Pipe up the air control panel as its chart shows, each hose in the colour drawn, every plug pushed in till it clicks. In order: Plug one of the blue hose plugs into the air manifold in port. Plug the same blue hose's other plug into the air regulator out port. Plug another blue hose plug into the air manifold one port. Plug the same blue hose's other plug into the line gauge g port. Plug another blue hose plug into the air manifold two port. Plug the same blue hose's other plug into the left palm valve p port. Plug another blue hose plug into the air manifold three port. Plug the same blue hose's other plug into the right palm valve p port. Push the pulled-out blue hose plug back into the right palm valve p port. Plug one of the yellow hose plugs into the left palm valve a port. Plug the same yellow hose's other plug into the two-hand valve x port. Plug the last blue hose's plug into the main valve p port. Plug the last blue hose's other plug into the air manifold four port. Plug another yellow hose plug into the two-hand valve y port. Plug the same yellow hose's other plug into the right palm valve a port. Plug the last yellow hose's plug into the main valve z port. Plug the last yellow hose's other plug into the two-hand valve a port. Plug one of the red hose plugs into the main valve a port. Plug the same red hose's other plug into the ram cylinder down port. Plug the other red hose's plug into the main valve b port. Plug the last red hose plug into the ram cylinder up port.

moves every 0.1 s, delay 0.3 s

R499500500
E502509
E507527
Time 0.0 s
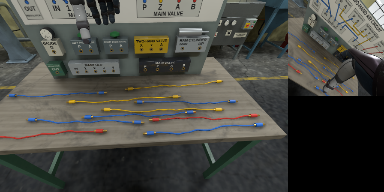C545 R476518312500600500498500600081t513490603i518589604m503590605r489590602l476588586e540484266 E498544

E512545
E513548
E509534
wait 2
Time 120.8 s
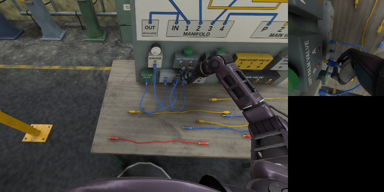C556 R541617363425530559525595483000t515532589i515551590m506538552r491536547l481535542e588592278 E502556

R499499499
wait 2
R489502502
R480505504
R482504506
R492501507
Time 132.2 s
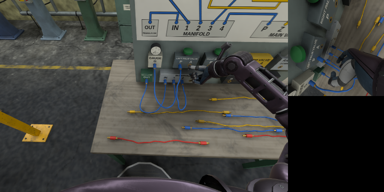C556 R548606353418535546544589512017t514519591i514560591m505537562r491534556l482533550e601579270 E502556

R483488489510486489500
R482490491510486489500
R480492491511486489500e499496504
R480494491510486490500
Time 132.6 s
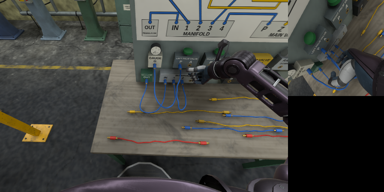C556 R543601347416542536553578533017t514519591i514560591m505537562r491534556l482533550e603576268 E502556

R480497491510486489500
R480499491510486489500
R479502491511486489500
R479505491511486489500
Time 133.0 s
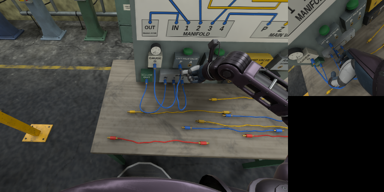C556 R536599344417550526555563554017t514519591i514560591m505537562r491534556l482533550e603575269 E502556

R479507491510486489500
R479507491510487489500
R479508491510487489500
R479508490510486490500
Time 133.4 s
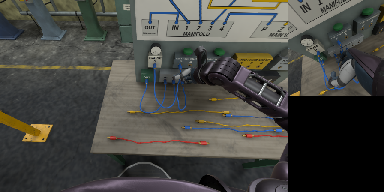C556 R528600340422559518551545573017t514519591i514560591m505537562r491534556l482533550e601576271 E502556

R479508490510486490500
R479508491511486489500
R479509491511487489500
R479509491510487489500
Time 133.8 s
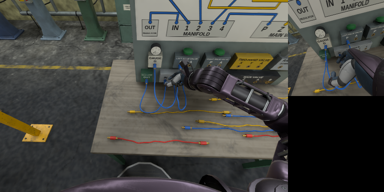C556 R520604336428568513542527587017t514519591i514560591m505537562r491534556l482533550e598580274 E502556

R479508491510486489500
R479508490510486489500
R483507492509489491500e493503506
hold
